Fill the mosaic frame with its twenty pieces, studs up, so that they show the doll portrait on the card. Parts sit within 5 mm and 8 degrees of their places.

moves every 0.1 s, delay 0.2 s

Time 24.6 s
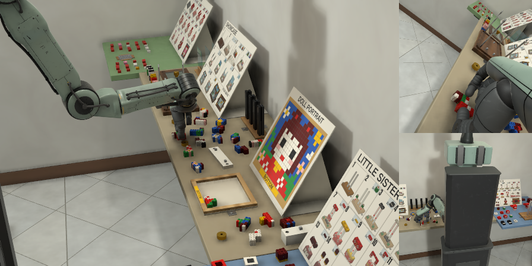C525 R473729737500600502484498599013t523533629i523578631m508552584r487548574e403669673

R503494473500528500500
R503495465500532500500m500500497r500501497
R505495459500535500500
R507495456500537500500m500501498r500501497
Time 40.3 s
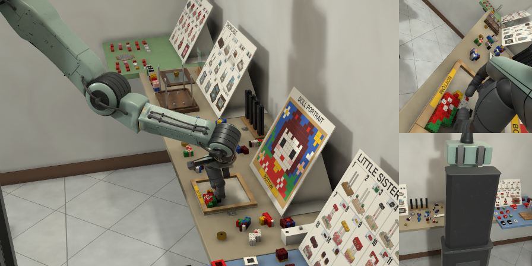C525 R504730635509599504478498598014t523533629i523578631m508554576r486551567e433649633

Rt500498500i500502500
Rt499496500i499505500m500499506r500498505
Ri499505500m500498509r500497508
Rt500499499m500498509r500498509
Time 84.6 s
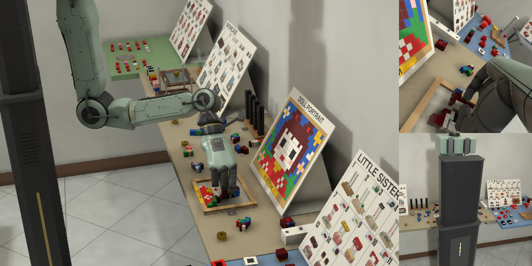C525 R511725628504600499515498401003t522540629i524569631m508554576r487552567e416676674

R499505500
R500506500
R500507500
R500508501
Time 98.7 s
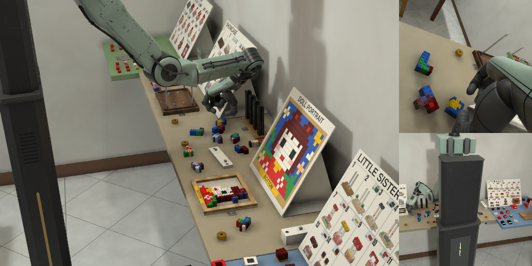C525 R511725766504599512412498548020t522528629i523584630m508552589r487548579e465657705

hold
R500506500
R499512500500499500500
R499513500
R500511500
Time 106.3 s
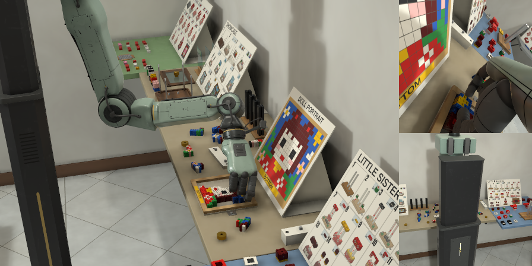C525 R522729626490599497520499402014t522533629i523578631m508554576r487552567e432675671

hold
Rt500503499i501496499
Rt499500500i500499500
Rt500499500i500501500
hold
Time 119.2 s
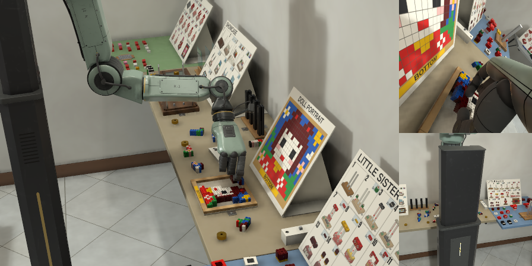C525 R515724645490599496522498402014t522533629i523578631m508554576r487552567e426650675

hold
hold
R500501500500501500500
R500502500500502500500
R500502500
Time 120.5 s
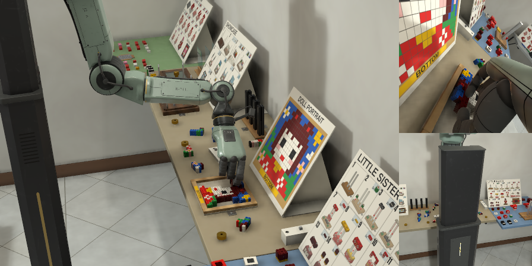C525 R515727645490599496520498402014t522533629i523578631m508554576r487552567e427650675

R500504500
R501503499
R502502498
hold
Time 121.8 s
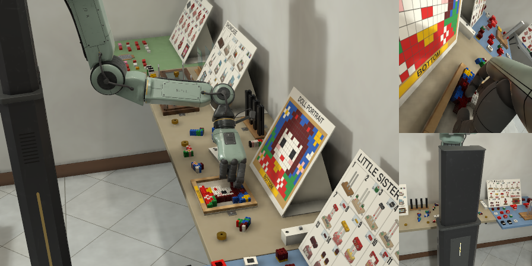C525 R515729645490599496520498402015t522532629i523579631m508554576r487552568e428650675

Rm500500507r500499506
R501498503i500501499m500499506r500499506
R501494508r500499504
R502493519m499500502r500499502
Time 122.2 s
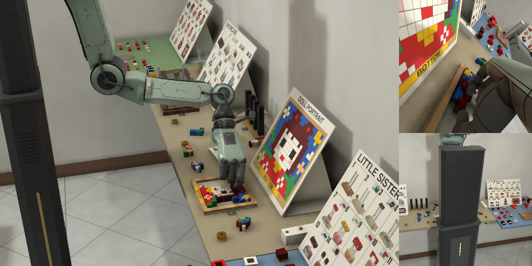C525 R515729645490599496520498402020t522529629i523583631m508553586r487549576e428650675

R503496532
R504499542500498500500m500500501
R504500551500494500500
R504499556501491499500
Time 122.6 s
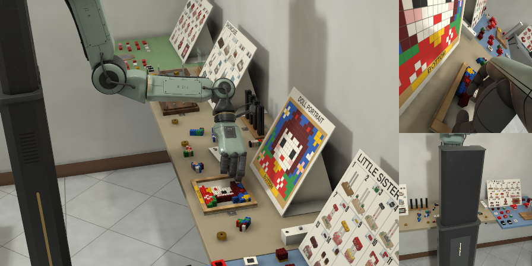C525 R517727656490599496521498402021t522529629i523584630m508553589r487548579e429650677

R503499558502487498500
R503498559502484498500
R502497559502483498500
R502497558503483498500
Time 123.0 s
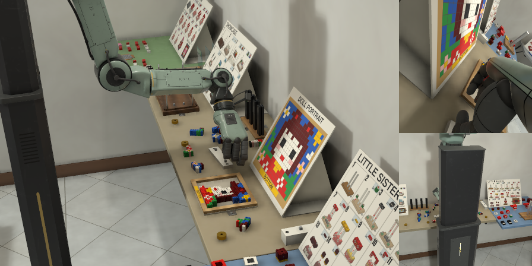C525 R519727680493600494537497407021t522528629i523584630m508552590r487548579e429649681

R502497558503482498500
R502496555503482498500
R501496550503483499500
R501497544503485499500
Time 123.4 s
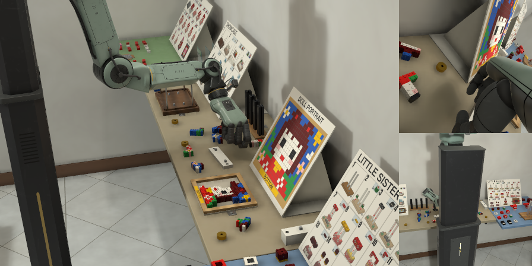C525 R521725706498600495560497420021t522528629i523584630m508552590r487548579e430649686

R501498538503487499500
R500500529502490499500
R500504521502493499500
R500505512
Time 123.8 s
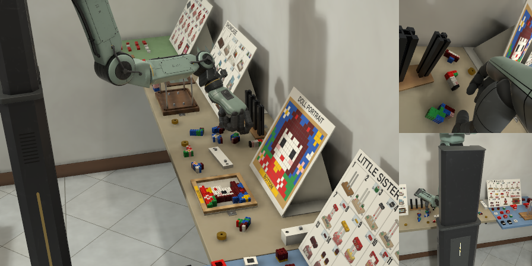C525 R521724725501600497575498434021t522528629i523584630m508552590r487548579e431648689

R500503505501499500500
hold
hold
hold
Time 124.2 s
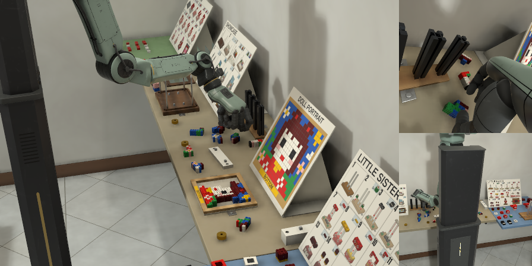C525 R521725729501600499578498438021t522528629i523584630m508552590r487548579e431648690

R500505499
R500511499
R500513499
R500512499
R500508500
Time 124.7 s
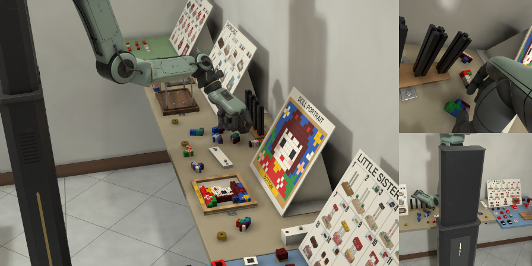C525 R521729729501600499578498438021t522528629i523584630m508552590r487548579e432648691

R500504500
hold
hold
R500500500
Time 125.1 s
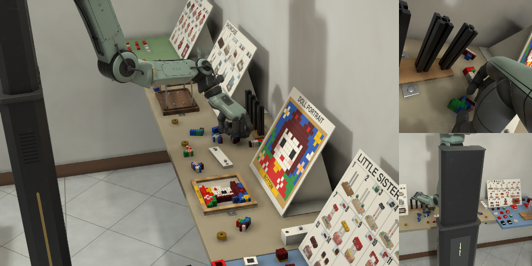C525 R521732729501600499578498438021t522528629i523584630m508552590r487548579e433648691

hold
Rt500502499i500499500
Rt500506499i500495500
Rt500505500
Ri500495500
Ri500495500
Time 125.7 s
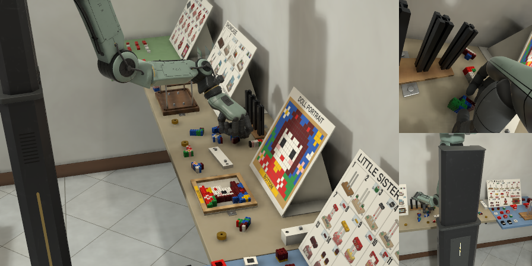C525 R521732729501600499578498438014t522533629i523580630m508552590r487548579e433648691

Rt500499500i500498500
Rt500499499i500499499m500500499
Rt501502498i501498498m500500497r500501497
R500499500t501504498i501496498m500500496r500500496
R500493500m500500496
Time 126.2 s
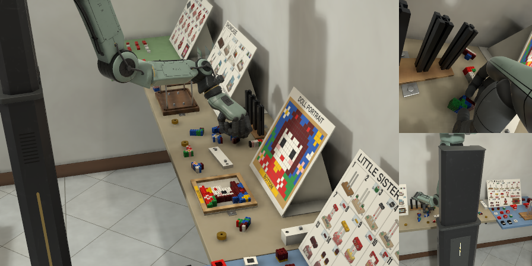C525 R521732729501600499578498438014t522532629i523578630m508552589r487548579e433648691

R500487499t500505498i501493498m500500496r500500497
R501484491500496500500m500500496r500500497
R502482481500490500500m500500496r500500497
R502480469500486500500m500500496r500501497
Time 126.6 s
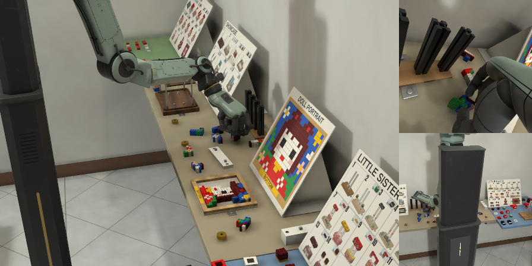C525 R521728728501600499579498438013t523533629i524578631m508552583r487549574e430649689

R503479460500485500500m500500496r500501497
R504480456500484499500
R504481455500484499500m500501497r500501497
R503483456500485499500
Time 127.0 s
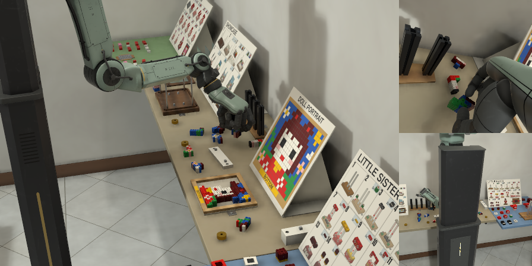C525 R523719714501600499590499456013t523533629i524578631m508552578r487550570e418651677

R502485458500485499500
R501486460500486500500r500501499
R502487462499487500500
R502488463499486499500
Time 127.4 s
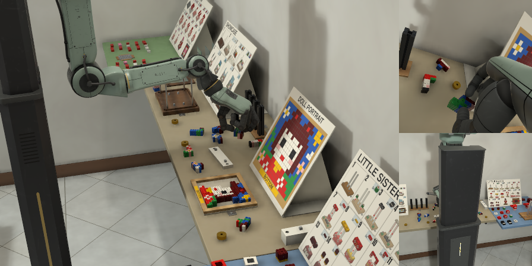C525 R523711695502600501598498479013t523533629i524578631m508553576r487550568e408651673

R501489464500486500500
R500489464499487500500
R501490464499486500500
R500491464500485500500
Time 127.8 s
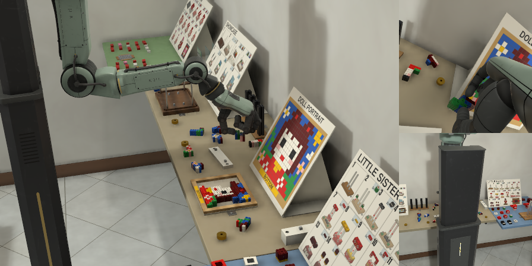C525 R524706678502600501600498500013t523533629i524578631m508553576r487551567e406651675

R500491463500484500500
R500491461499483500500
R499492459499481501500
R497493457499478501500
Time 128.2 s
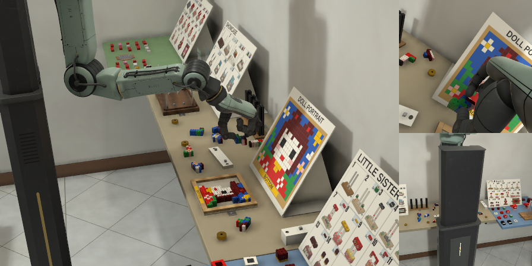C525 R523702662502600502597497524013t523533629i524578631m508553576r487551567e413651674

R496495455500476501500
R495498455500473501500
R493501456499470501500
R491505459499468502500
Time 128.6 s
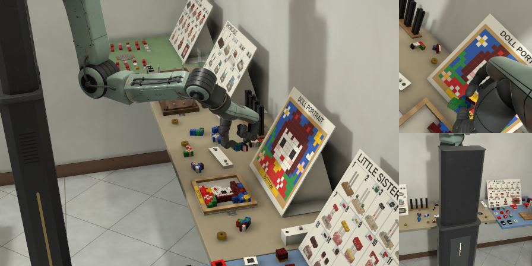C525 R521699643502600503583497556013t523533629i524578631m508553576r487551567e428649664

R488511464500467502500
R486517471500465502500
R484523480499465502500
R483527488499466502500
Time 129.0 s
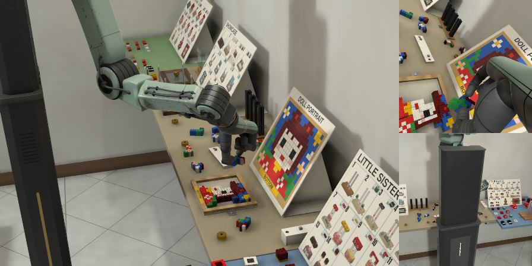C525 R516702625501600503547497588013t523533629i524578631m508553576r487551567e443643649

R484528496499469502500
R487527501499474502500
R490525503498479501500
R493521504499484501500
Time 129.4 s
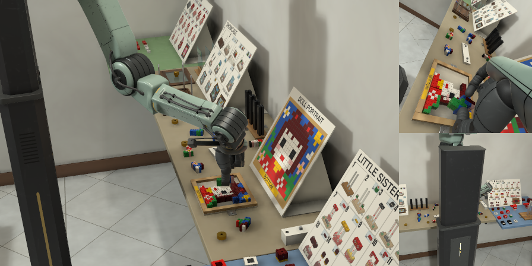C525 R509714621499600503499497600013t523533629i524578631m508553576r487551567e452638642

R496517503499491501500
R499513501
R500507500500499500500t499505498m500501500
hold
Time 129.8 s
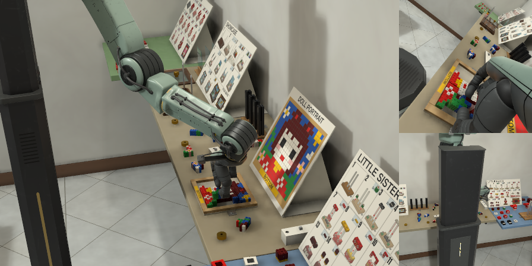C525 R506723622497600502479498598013t523533629i524578631m508553576r487551567e456635641

hold
hold
R500501501500501501500
R501503501500501502500
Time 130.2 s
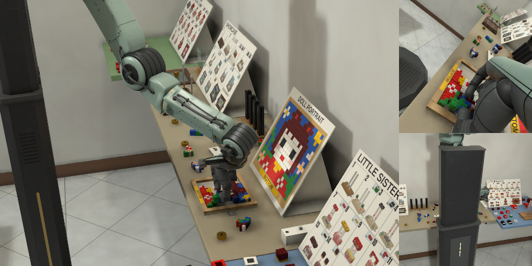C525 R506724622498600502479498598014t522533629i524578631m508554576r487551567e457635640

R501503501
R501503500
R500505500
R500506500
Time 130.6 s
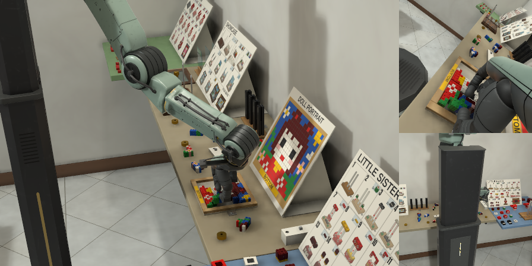C525 R507725622496600502480497598014t522533629i524578631m508554576r487551567e459633639

R499504502
R499502503
R500502502
R500502501
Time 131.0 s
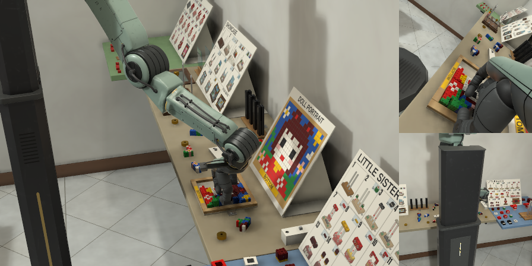C525 R506728623496600502480497598014t522533629i524578631m508554576r487551567e459633639

R500503500
R500504500
R499503499
R498502499
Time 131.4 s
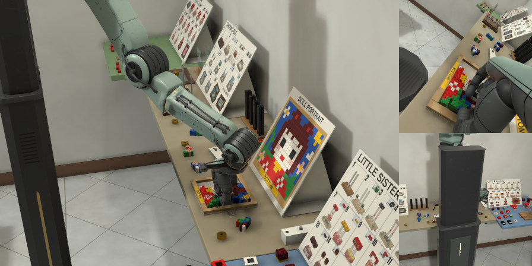C525 R506729623496600502480497598014t522533629i524578631m508554576r487551567e460632639

hold
R499500500
hold
hold
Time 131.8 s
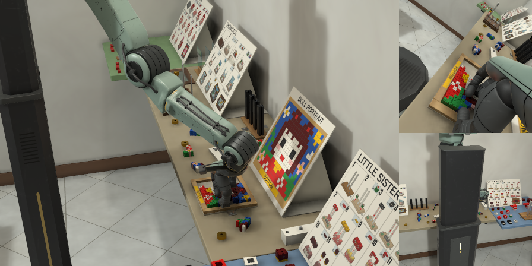C525 R506730623496600502480497598014t522533629i524578631m508554576r487551567e460632638

Rt500503499i501494498
Rt500501499i500498499
R500500500t500499500i500501500
hold
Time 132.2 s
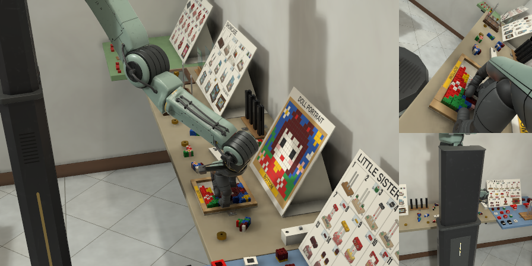C525 R506730623496600502480497598014t522533629i524578631m508554576r487551567e460632639

Rt500499500i500502500
Rt500497500i499504500m500499505r500498504
Rt500496500i499505500m500498509r500497507
Rt500497500m500498509r500498509
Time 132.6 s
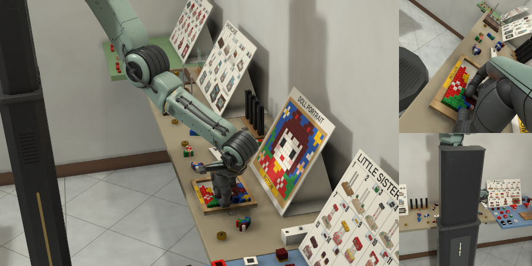C525 R506730623496600502480497598017t522531629i523580631m508554577r487551568e460632638

Rm500500507r500499507
Rm500500505r500500505
R500499501
R500495506
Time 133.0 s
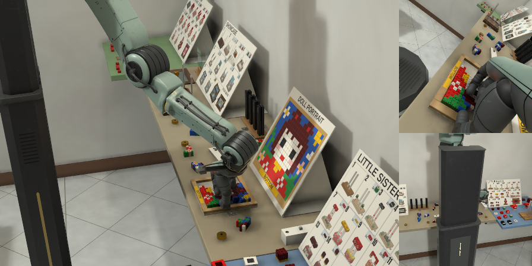C525 R506730623496600502480497598021t522528629i523584631m508552588r487548578e460632638

R501491513
R501493525
R502497537
R502500548500499500500
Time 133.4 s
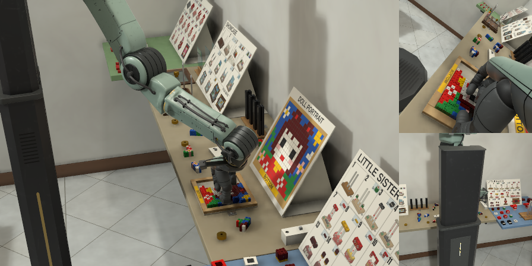C525 R507727629496600502480497598020t522528629i523584631m508552589r487548579e456637644

R503499555501498500500
R502499558501497500500
R502500560501497499500
R502500560501497499500
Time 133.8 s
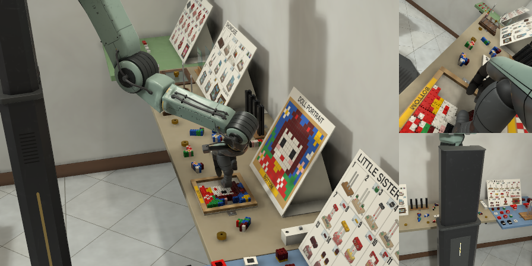C525 R508726655496600501476498597020t522528629i523584631m508552589r487548579e449643657

R501500559501496499500
R501500559501496499500
R500499559501496499500
R501498559502495499500
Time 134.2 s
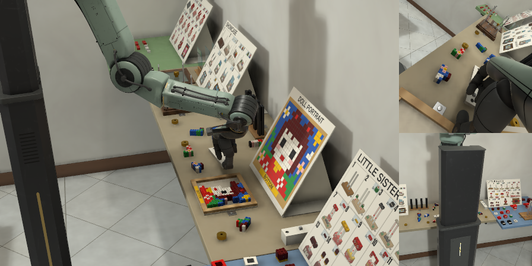C525 R509726678496600500471499596020t522528629i523584631m508552589r487548579e445646668

R500499559502495499500
R500499558501496499500
R500498559501495499500
R499498559502495499500
